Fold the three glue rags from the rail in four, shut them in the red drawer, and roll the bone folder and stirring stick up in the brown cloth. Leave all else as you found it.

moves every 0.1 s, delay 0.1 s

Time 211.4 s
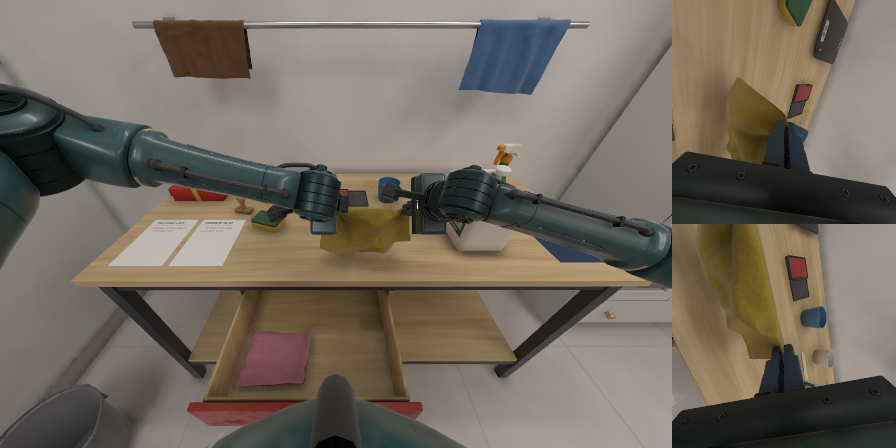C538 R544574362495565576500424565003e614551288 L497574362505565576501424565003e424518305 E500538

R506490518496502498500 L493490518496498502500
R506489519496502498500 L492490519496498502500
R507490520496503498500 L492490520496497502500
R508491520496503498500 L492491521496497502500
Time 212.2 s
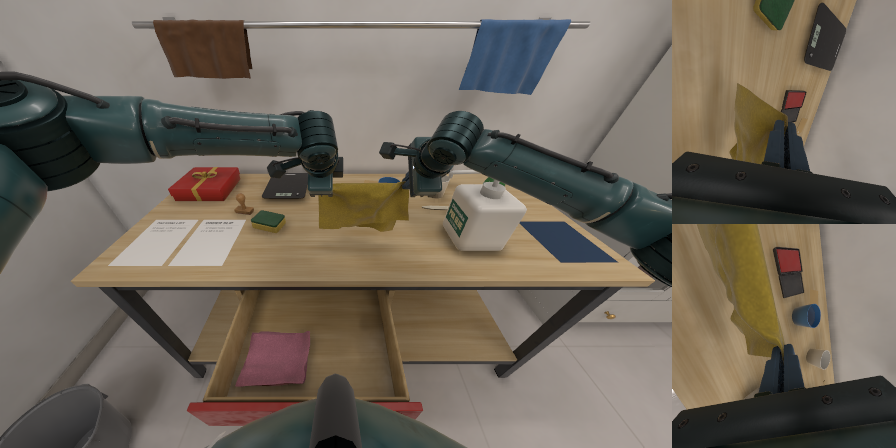C538 R546566378498573568500432573003e605545296 L495566378502573568500432573003e428517306 E500538

R503496513498502499500 L496496513
R502498507 L497498508
R503500503500501499500
R503501501
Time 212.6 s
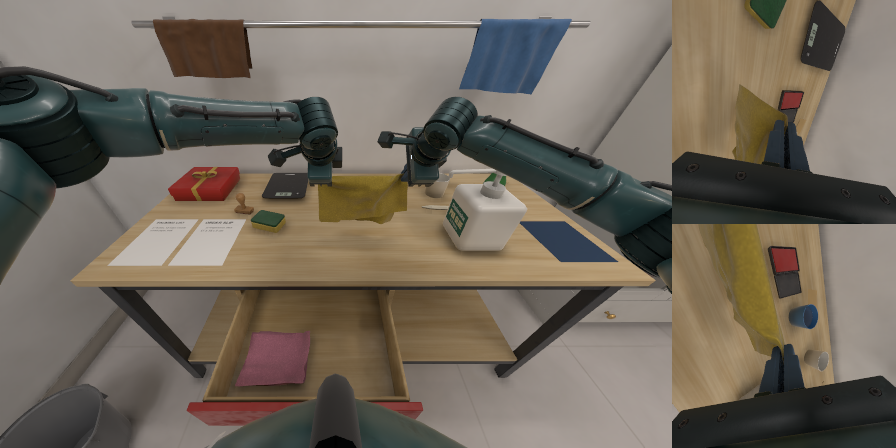C538 R546564381499574567500433574003e602544298 L494564381502574567500433574003e429516306 E500538

hold
hold
hold
hold
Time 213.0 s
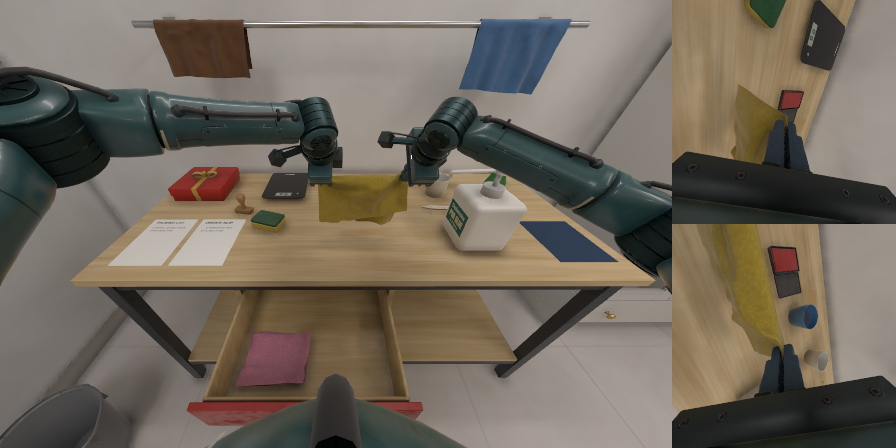C538 R546564381499574567500433574003e602544298 L494564381502574567500433574003e429516306 E500538

hold
hold
hold
hold
